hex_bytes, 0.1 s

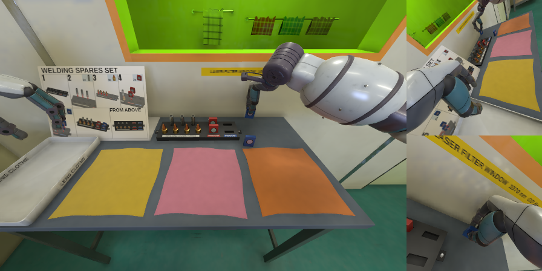R 220 306 560, 0 100 8, 13 -8 99, 9, tips 22 42 153, 30 72 154, 5 71 155. L -446 219 294, 0 100 0, -75 0 -66, 50, tips 21 -23 153, 30 -93 155, 5 -93 154. Base. Head 0 40. Camera 400, 0 64 76, 100 0 0

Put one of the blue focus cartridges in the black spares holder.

8D77BF7A48008067BAFFF800800800800800800800800800800800800800800800947800800800800800800800800800800800800800800
